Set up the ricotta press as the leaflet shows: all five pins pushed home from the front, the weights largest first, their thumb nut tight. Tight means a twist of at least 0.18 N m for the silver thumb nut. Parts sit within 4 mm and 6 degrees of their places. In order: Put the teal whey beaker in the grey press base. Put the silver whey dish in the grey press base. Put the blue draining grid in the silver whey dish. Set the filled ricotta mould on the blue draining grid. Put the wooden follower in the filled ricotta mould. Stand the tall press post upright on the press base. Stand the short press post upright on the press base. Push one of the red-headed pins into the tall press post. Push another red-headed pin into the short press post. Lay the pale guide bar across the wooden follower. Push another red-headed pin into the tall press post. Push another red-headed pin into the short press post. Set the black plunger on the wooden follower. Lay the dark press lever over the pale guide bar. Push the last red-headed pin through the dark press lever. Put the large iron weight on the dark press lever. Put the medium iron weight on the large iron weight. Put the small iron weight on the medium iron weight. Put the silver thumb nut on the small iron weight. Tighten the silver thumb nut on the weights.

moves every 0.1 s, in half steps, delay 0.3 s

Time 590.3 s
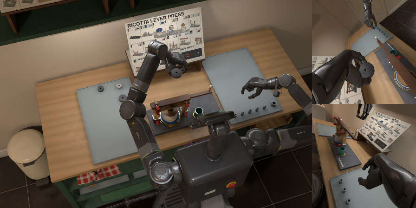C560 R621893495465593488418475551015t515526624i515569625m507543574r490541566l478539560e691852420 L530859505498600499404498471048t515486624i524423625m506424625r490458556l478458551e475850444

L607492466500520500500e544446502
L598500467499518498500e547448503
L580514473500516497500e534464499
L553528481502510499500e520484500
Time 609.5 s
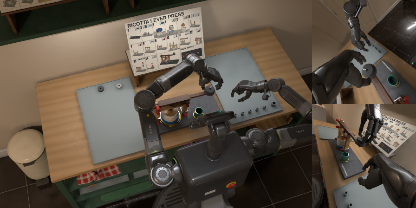C560 R607893490465593488418475551015t515526624i515569625m507543574r490541566l478539560e690852423 L570874494498600498401498487055t515488624i524418625m507418625r490460566l479460559e487835446

L425446513500474500500e457464475
L410462517500468500500e441478471
L402470518500464500500e439478468
L396478520500460500500
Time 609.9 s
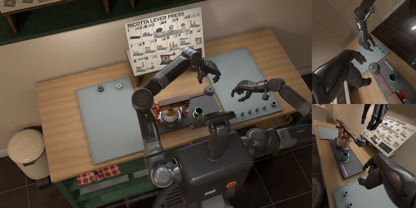C560 R607893490464593488418475551015t515526624i515569625m507543574r490541566l478539560e691852423 L563860495498600498402498478055t515488624i524418625m507418625r490460566l479461560e485827443

L396482520500460500500
L398484521501462502500
L396486520501460502500e451482461
L396488520501460502500
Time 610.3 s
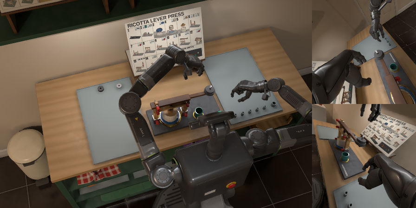C560 R607893490465593488418475551015t515526624i515569625m507543574r490541566l478539560e690852423 L543855499499600498411498454055t515488624i524418625m507418625r490460566l479461560e472823436

L396492520500460500500
L394500522500460500500
L392506523502460499500
L394512522503462500500e466498468
